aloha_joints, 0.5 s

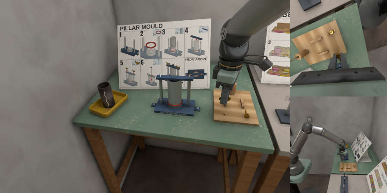R joints -5 30 14 99 -9 51 -52, 545 140 79, 0 0 -100, -96 27 0, 12. Torso joints 438. Camera 8 213 460, 77 30 -57, 29 -95 -11
[-0.082, 0.529, 0.248, 1.736, -0.162, 0.894, -0.902, 0.11, 0.438]

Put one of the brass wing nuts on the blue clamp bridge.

[-0.106, 0.529, 0.421, 1.511, -0.229, 1.145, -1.354, 0.00, 0.438]
